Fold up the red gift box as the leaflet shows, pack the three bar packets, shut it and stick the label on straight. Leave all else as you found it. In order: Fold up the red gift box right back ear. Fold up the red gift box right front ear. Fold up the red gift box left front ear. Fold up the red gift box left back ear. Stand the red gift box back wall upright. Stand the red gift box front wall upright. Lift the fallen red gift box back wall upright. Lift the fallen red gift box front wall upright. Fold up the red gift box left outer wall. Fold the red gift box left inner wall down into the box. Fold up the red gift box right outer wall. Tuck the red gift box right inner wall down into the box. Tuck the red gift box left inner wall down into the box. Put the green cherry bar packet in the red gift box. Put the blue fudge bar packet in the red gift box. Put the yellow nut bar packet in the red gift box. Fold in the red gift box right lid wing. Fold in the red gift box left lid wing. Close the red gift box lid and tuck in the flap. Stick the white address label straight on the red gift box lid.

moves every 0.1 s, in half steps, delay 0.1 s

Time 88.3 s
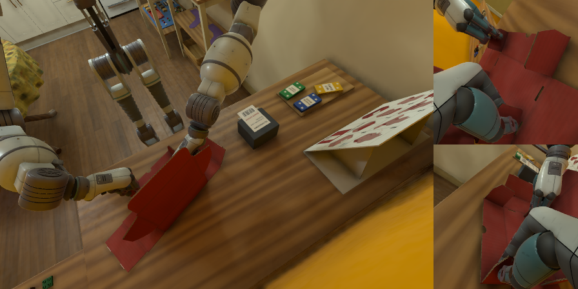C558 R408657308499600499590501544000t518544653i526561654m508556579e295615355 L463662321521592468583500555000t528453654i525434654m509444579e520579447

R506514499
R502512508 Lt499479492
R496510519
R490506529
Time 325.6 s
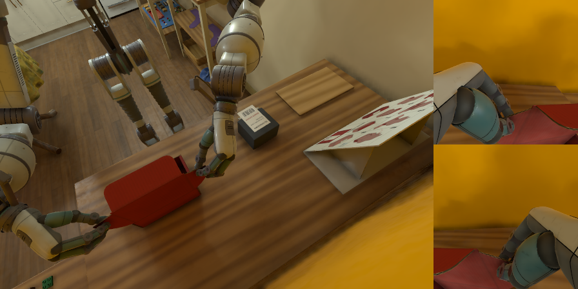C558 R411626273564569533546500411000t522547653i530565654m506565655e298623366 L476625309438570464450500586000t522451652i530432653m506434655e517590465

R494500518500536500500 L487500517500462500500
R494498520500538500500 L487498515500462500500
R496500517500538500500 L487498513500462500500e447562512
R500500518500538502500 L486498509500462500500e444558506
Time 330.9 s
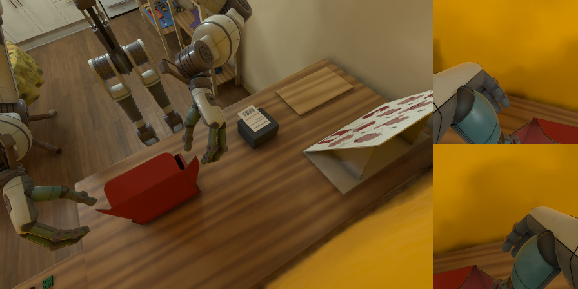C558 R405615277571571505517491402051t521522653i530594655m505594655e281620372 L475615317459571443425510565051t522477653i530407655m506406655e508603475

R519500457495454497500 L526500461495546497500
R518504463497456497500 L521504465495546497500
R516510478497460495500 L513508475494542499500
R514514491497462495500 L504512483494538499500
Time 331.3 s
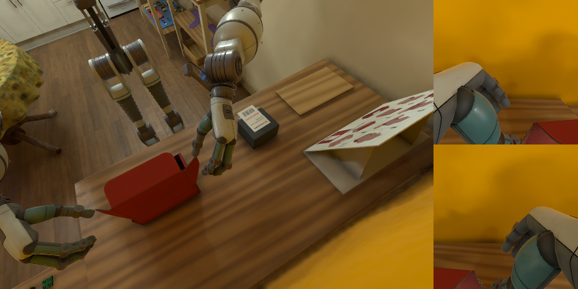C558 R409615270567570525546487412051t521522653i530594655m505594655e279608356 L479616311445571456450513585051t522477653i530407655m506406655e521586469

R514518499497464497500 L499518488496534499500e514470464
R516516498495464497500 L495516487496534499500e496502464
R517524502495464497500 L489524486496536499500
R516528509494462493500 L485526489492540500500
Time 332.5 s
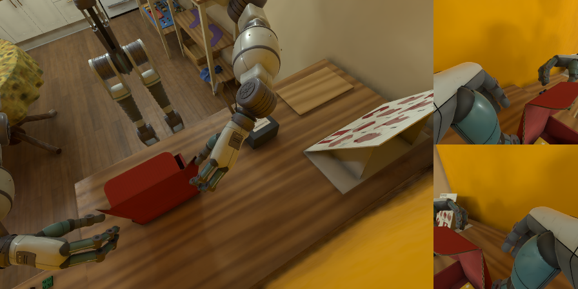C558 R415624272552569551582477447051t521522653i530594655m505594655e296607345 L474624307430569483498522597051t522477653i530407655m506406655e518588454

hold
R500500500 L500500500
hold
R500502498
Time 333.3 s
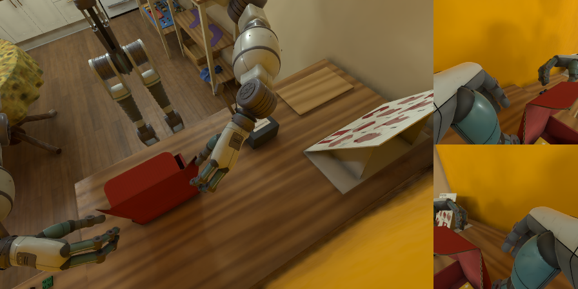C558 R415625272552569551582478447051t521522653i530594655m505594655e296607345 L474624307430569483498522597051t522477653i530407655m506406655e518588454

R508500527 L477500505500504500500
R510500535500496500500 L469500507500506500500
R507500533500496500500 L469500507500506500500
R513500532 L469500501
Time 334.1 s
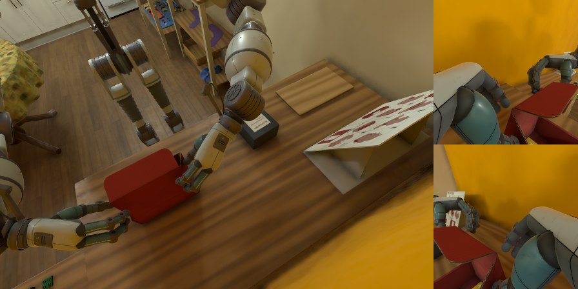C558 R420624282550569552583478449053t520521653i530594655m505594655e294609348 L464624307429569486502522597053t520479653i530407655m506406655e517589453

R508502507
Rt503503500 Lt502498500
hold
hold
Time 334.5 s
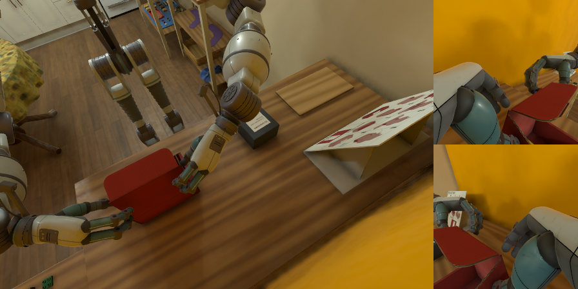C558 R421625283550569552583478450052t520521653i530594655m505594655e295610348 L462624307429569486502522598052t520479654i530407655m506406655e516589452

Rt503503500 Lt503498500
hold
R499504506t503504501 L497504503t503497500
R494510520 L489510515e503498514
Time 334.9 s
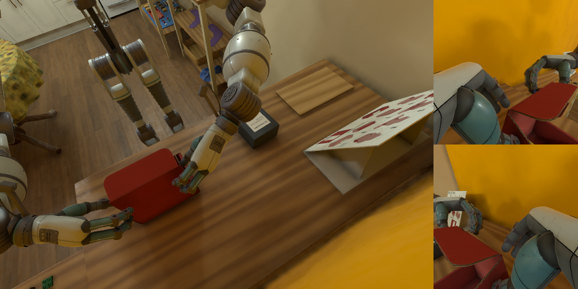C558 R421625284550569552583478450052t520521653i530594655m505594655e295610348 L462624307429569486502522598052t521479654i530407655m506406655e516589452

R489516531t504503500 L481516527t502497499e505500523
R484520538 L477518534
R484520540 L473522535
R484520538 L477520534t501500500
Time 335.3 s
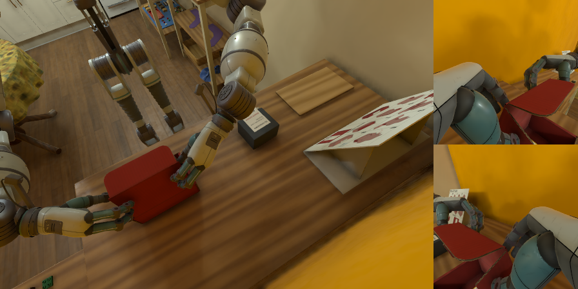C558 R419628290550569552583478449049t523524653i530594655m505594655e291611352 L459627312429569486502522597049t522476653i530407655m506406655e517589456

R486520536500500498500t501500500 L478520531498500500500t501501500
R483526535496500493500t500499500 L480526531490500502500
R482532531493500487500 L484532530484500502500t501502501
R481538527490500482500t499499500 L486538530480500500500t500501501
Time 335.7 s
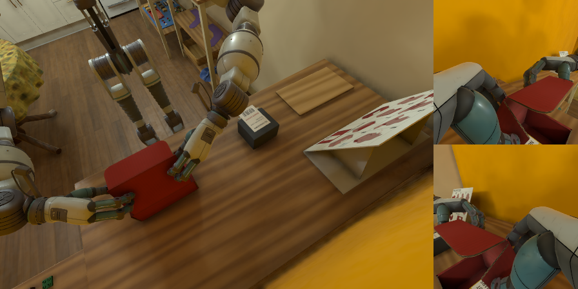C558 R415632296553568551582474450050t523524653i530595655m505594655e286614358 L455632318429568483502526596051t522477653i530406655m506406655e516592462

R482538522487500480500t499499500 L492536526478500501500
R483542516487500480500i500498500 L497540523476500501500
R482544512487498480500 L500542520476500501500
R482542512490498482500i500497500 L500538520478500501500e445558537
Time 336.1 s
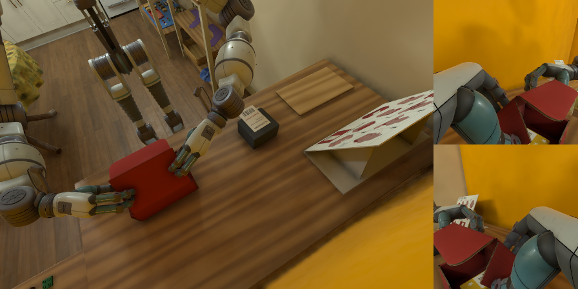C558 R412639300562565545578459452052t522522653i530595655m505595655e285620370 L454639323429565473502541591052t522479654i530406655m506406655e509602471

R482536512493500485500t499500500 L500532518482500502500t500499500e456544530
R490522508496500493500m500497499 L501518512e473524516
Ri500497500m500495499 L499508504
Rm500494499 Lt499501500
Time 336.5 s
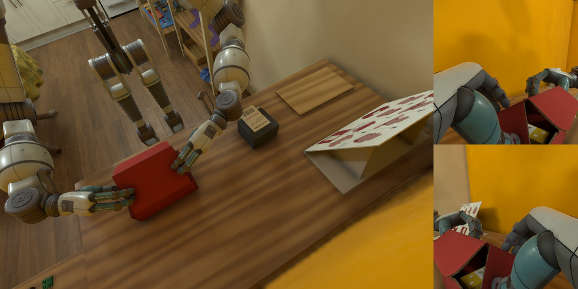C558 R410643302567561542574450455051t523525653i530595655m506598655e286625377 L454644326429561466502550587051t522477653i530406655m506405655e500611477

Rt498496501m501493499 L500504498500500500500
Ri500497499 Lm499502500
Rt497495500m500492498 Lt498502499m499503499
Rt496494500m500491498
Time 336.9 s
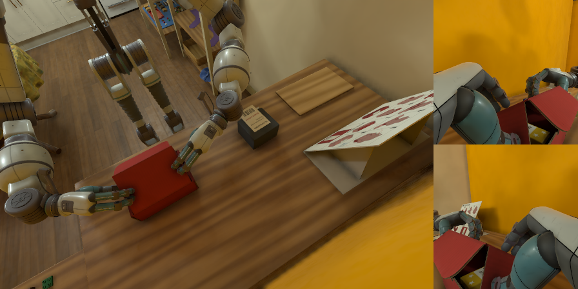C558 R410643302567561542574450455049t523525653i530593655m506597655e286624377 L454644327429561466502550587050t523476653i530406655m506405655e499612477

Lt498503500
Rt496493500i499499500m500491498
R496506499t495491500i499502500m500493498 L504498499t497505501i500498500m500500499
R488500490t495490500 L515494503t497506501
R475488481t494489500i500503500m499493498 L530482508t497507500
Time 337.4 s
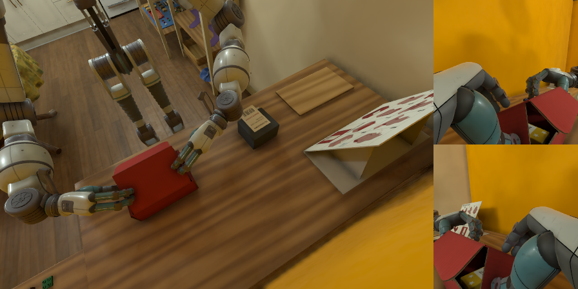C558 R409643302567561542574450455050t523524653i529593654m506596655e286624377 L454644327428561466502550587051t522477653i530405655m505406654e499612477

R462472469t494489500 L542466513t498504500m500499501
R457452464 L549450518500500498500t501499500
R458436466498504502500t500501500m500499499 L554440523499500494500m501499501
R469420478494510510500t503505500m500502500 L555430527499502486500e555440525
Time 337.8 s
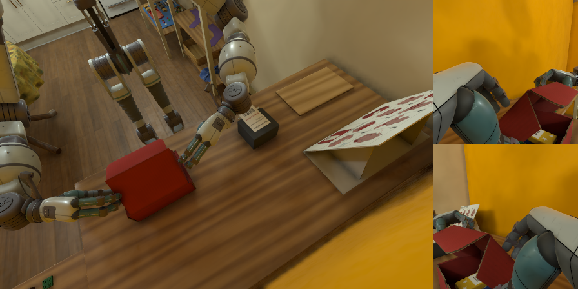C558 R402636296567561542574450454059t518513653i529596654m505590653e283622375 L463636329429562466502550587057t520482653i530404655m505405655e503608480

R485400499490522519500t503506500m500505501 L550416530496506474500t501499500e569418526
R508390517487530525500m500505502 L546404531494508462500
R525398529487532525500 L540406532493508459500
R538416531487532525500t501501500 L533414529495508458500t500499500
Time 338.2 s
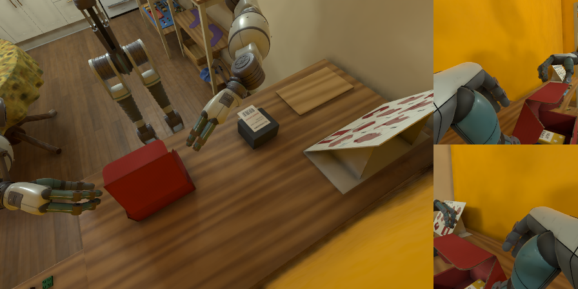C558 R400617295563573527573457446056t521519653i529596654m505595654e269612371 L473619335442574466515551584056t521481653i530404655m506404655e516593486

R554438533487530523500e490470463 L530422526495508460500
R567454532487530523500e534506470 L532422524494508462500
R577468534487530523500e584544481 L532422526494508462500
R590472537487532525500 L533416528493508461500
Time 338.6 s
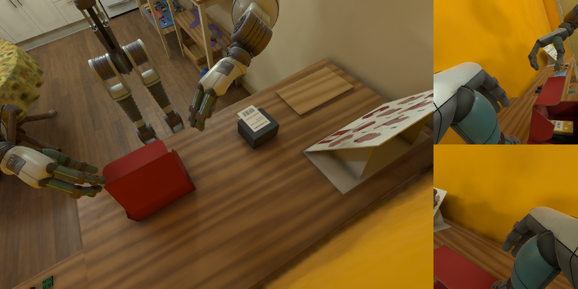C558 R411606301553584508567464435056t521519653i529596654m505595655e266606364 L480604340462586465533548581055t521480653i530404655m506404655e526576490

R603476540485534526500 L528424524494506464500
R612480543484536528500 L518458515497504478500
R599482537485532526500 L507488505
R561488523491520516500
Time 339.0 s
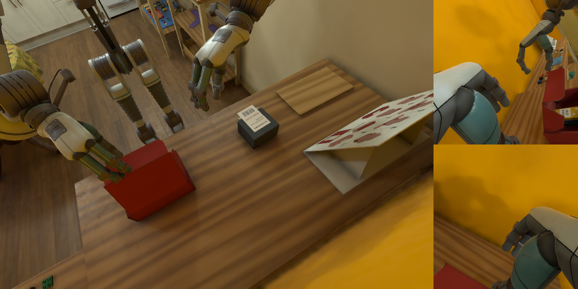C558 R430601309537592489556468424056t521519653i529596654m505595655e295618361 L486591344480591463546542578055t521480653i530404655m506404655e530565493

hold
hold
hold
hold
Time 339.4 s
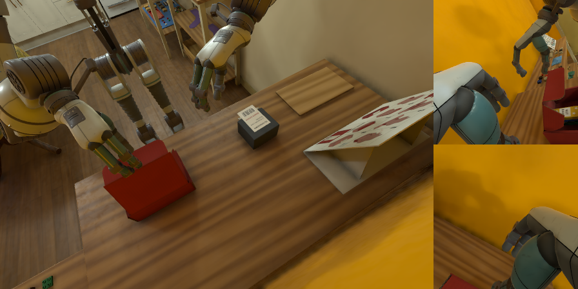C558 R435600310532593485553469421056t521519653i529596654m505595655e308621359 L486591344479591463546542578055t521480653i530404655m506404655e531565493

hold
R504502501
R504502501 L502504502
R502502502
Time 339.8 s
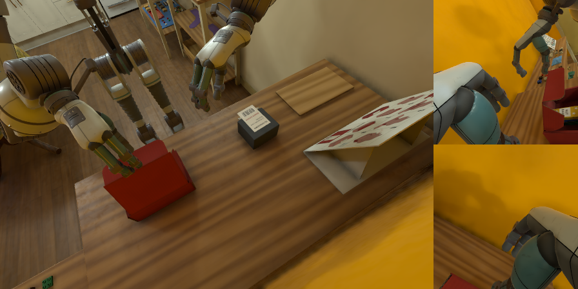C558 R435600310532594485554469421056t521519653i529596654m505595655e308621359 L486592344479591463546542578055t521480653i530404655m506404655e530565493

hold
hold
hold
R488518509t500503500i500498500m500498500
R475536518i500499500m500499500
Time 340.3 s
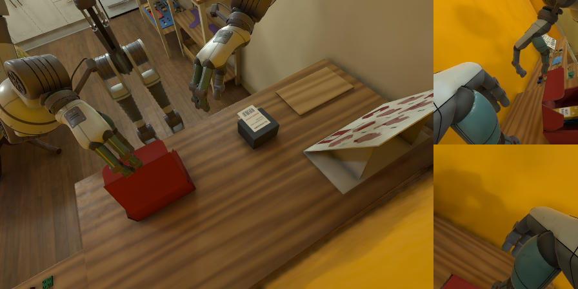C558 R435600310532594485554469421056t521519653i529596654m505595655e309621359 L486592344479591463546542578055t521480653i530404655m506404655e530565494

R467548526500502502500t500508500i500495500m501497500
R470544523502502502500t500500501i500501500m501500500
R484540512512500508500t500499500i501500500
R497536497522500516500m500501500
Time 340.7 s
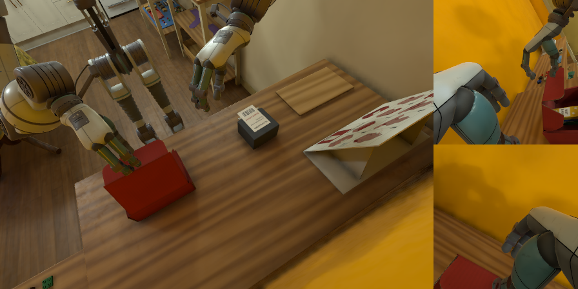C558 R430608315531594485553470421048t521525653i529593654m506593654e301623366 L486592344479591463546542578055t521480653i530404655m506404655e530565494

R506532488529500520500
R508534490529500520500
R503534495521500514500
R498534502
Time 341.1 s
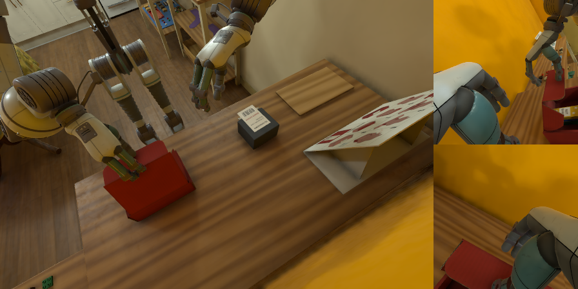C558 R430615314520598502556490417051t521522653i530594654m506594655e306622361 L486592344479591463546542578055t521480653i530404655m506404655e530565494

R494538510493500495500
R492540512481500490500
R492542512483500489500
R497540505490500494500
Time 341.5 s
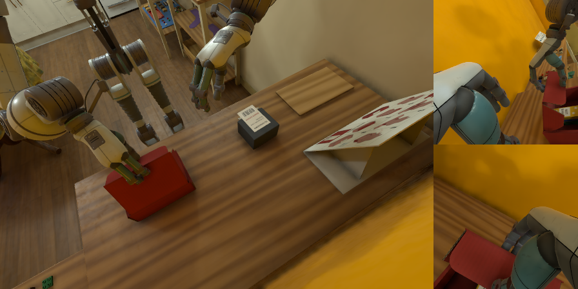C558 R429623315520598501556489418051t522522653i530594654m506594655e303624365 L486592344479591463546542578055t521480653i530404655m506404655e530565494

R497546505495500497500m500498500
R497548505493500495500t500504500i499497500 L502502498
R492546512488500490500t500506500i499496500
R489540517480500486500t500508499e451512556
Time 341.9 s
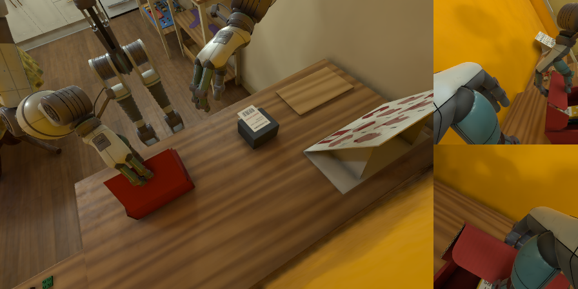C558 R429630316524597495555482418053t521521653i530595654m506595655e298626372 L486592344479591463546542578055t521480653i530404655m506404655e530565494

R488540519476500485500
R488542519474500483500
R490538519474500483500i500497500
R490536519476500485500t500503500
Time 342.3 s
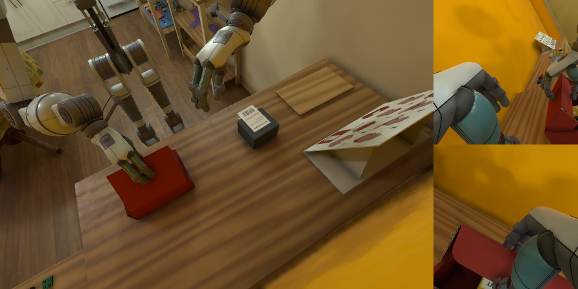C558 R427637319534592481552465422049t522525653i530594654m506595655e289629384 L486592344479591463546542578055t521480653i530404655m506404655e531565494

R494526512485500489500t500502500i500498500
Rt500501500i500499500
Rt500501500
Ri501500500m500499500
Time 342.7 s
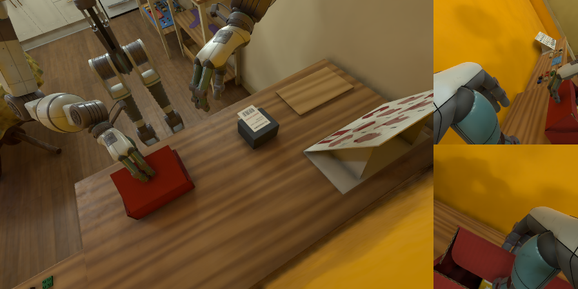C558 R426641321541586471549452427050t521524653i530594655m506595655e284631396 L486592344479591463546542578055t521480653i530404655m506404655e531565494

Rt500501500
R498506502502500502500t499500500i500501500
R493512508505498505500
R492516508512500510500
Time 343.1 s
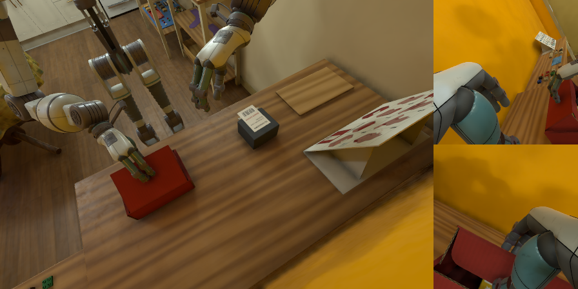C558 R426642321541587471549453427051t521523653i530595655m506596655e284631396 L486592344479591463546542578055t521480653i530404655m506404655e531565494

R493516506522500516500t500505499i500497499m500496499
R498512502529500518500t501507499i500496500
R500508498531500520500i500497500
R500510500533500521500e533488435
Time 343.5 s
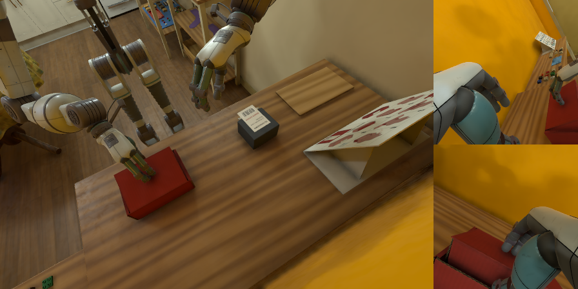C558 R424644323533593482553466422053t521522653i530593654m506600655e285629390 L486592345479591463546542578055t521480653i530404655m506404655e531565494

R500510500534502523500e537488436
R498512500536502523500t500508499m499492499
R497516503536502523500t500510499i500498500
R497514505536500523500t500506500i500499500
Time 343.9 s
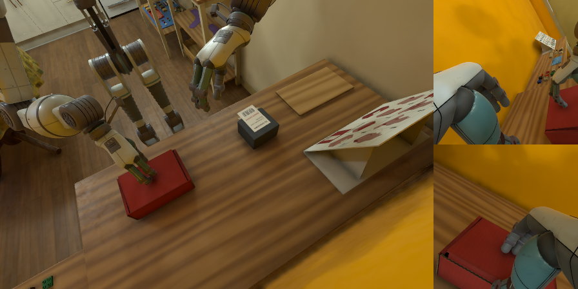C558 R424645324520598501555490417051t522524653i530592654m506599654e292627378 L486592344479591463546542578055t521480653i530404655m506404655e530565494

R497512507533500521500t500494501i500502500m500498501
R496516509527500519500m500498502
R500500500500500500500m500497502
Rm500497503
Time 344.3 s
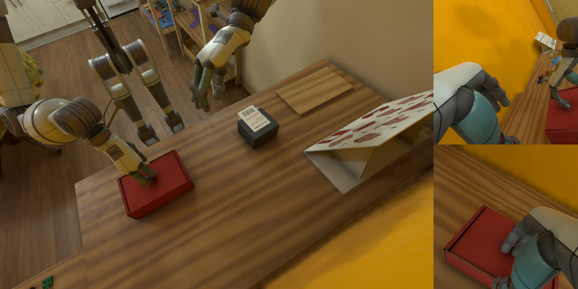C558 R423646325507598520555512418049t522524653i530593654m506595652e300626370 L486592344479591463546542578055t521480653i530404655m506404655e530565494

Rm500499503
hold
hold
R500506500504500501500m500501501
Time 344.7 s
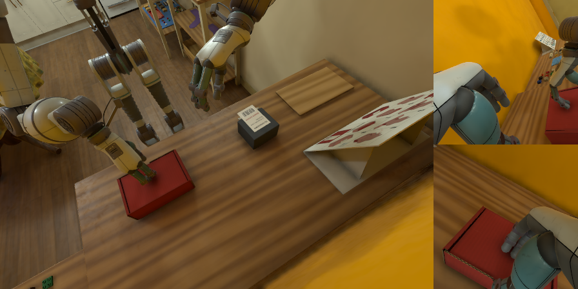C558 R423645325510598516556508417050t521522653i530594654m506592655e298626372 L486592344479591463546542578055t521480653i530404655m506404655e530565494

R498516502512500506500
R498524502519500510500
R499526504516500509500m499502501
hold
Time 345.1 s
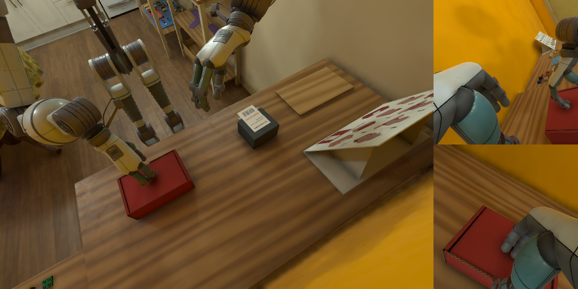C558 R423645325507598520556513418050t521522653i530594654m506593654e300625370 L486592345479591463546542578055t521480653i530404655m506404655e530565494

hold
Rm500503503
Rm500503504
hold
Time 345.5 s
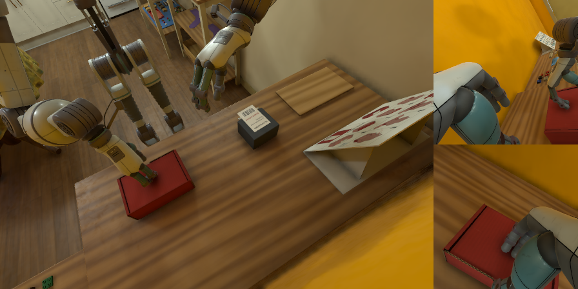C558 R423645325506598521556515418050t521522653i530594654m506593653e301625369 L486592345479591463546542578055t521480653i530404655m506404655e530565494

Rm499503504
Rm499503505 L499496496
Rm499504505 L499494494
hold
hold
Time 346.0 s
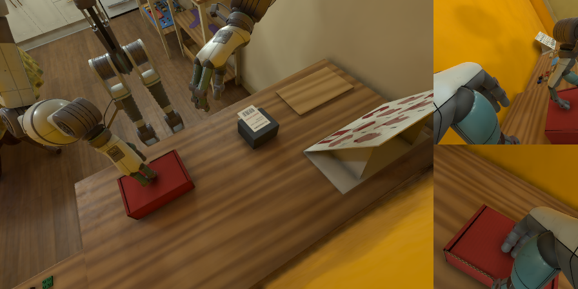C558 R423645325506598521556514418050t521522653i530594654m506593653e301625369 L486592344479591463546542578055t521480653i530404655m506404655e530565493

Rm499505505 L500498498
hold
R495524505
R495512505 L502500498
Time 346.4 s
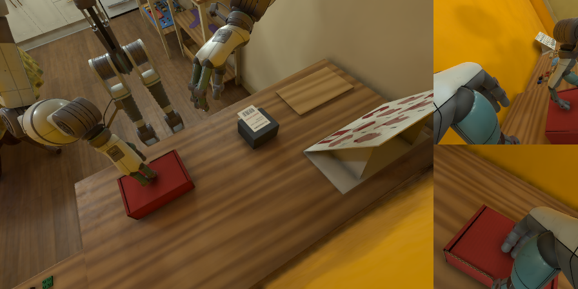C558 R423645325506598521556514418050t521522653i530594654m506593654e301625369 L485591344479591463546542578055t521480653i530404655m506404655e530565493

R495496505m499506504
R497480505
R503468505504502501500t500502500i500499500m500497500
R538466533488502492500t500506500i500496500m501489497
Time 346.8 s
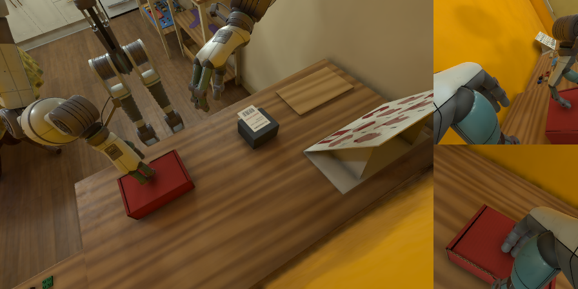C558 R423642326505597523556517419053t521522653i530594654m505598658e302625368 L486591344479591463546542578055t521480653i530404655m506404655e531565493

R575478569470502484500t500509500i500492500m501487497
R597488597458502479500t500510500i500490500m500490498
R604486600456504477500t500509500i500490500m500493499e545540574
R604486598456504477500t500504500i500496500m500494499e550538579
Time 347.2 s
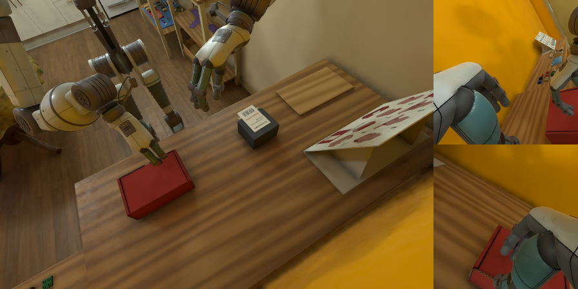C558 R437637338516599503554494416031t522532653i530584654m506584655e308630375 L486591344479591463546542578055t521480653i530404655m506404655e531565493

R603490596454504477500t500499500i500501500m500499500e553536582
R603494596454502477500t500504499i500497500m500498500e554534586
R604492598454502476500t500501500i500499500m500499500e556528584
R604490598454502476500t500502500m500499500e559522579
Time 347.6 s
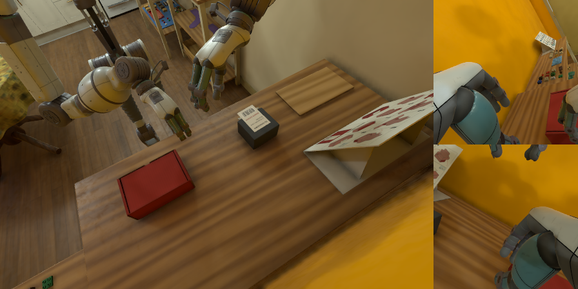C558 R459634355530591473549461422024t522536653i530581655m506580655e319637390 L486591344479591463546542578055t521480653i530404655m506404655e530565493

R604492598454502476500t500507498i500496499m500497499e563516572
R606494597454502476500t500501500i500499500m500499500e569510562
R605494595454502476500t500499500m500501500e576504549
R605492593454502476500m500501501e586498536
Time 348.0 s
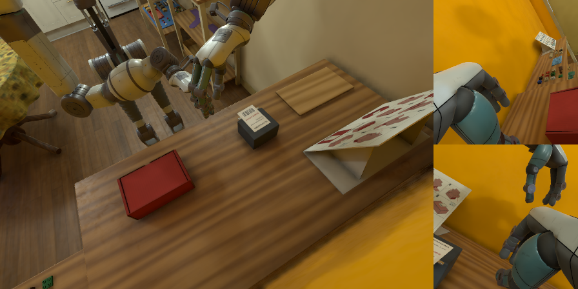C558 R480631373542572446538431438018t522539653i530579654m506578654e332640404 L486591344479591463546542578055t521480653i530404655m506404655e530565493

R605494593456502477500m500501500e597492519
R607494593456502477500e619476473
R604494588456500477500e639458436
R569494554470500484500e604462442
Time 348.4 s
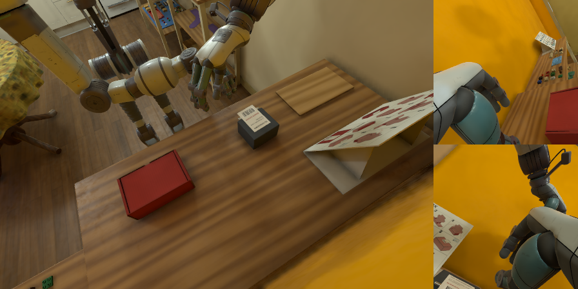C558 R501627391550544426523410463022t522537653i530579654m506579654e353638408 L486591344479591463546542578055t521480653i530404655m506404655e530565493

R529500520e545480473
hold
hold
hold
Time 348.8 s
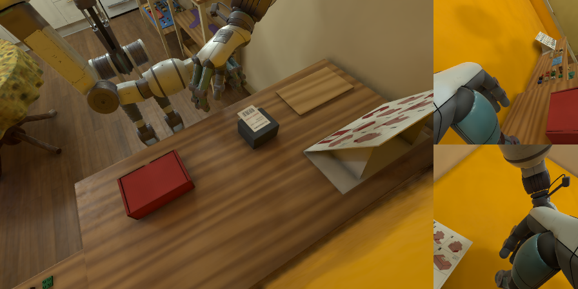C558 R508626395552534422519406471022t522537653i530579654m506579654e366633400 L486591344479591463546542578055t521480653i530404655m506404655e530565493

hold
hold
R500502498
R498502498
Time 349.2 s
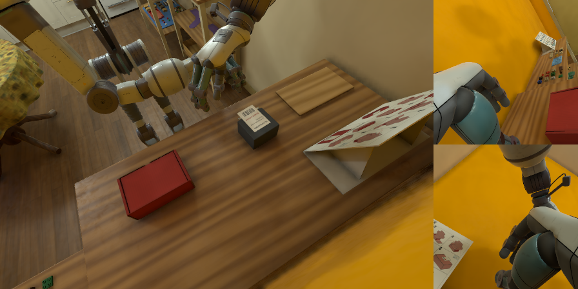C558 R508627395552535422519406471022t522537653i530579654m506579654e366633400 L486591344479591463546542578055t521480653i530404655m506404655e530565493

hold
hold
hold
R502530498e512492479
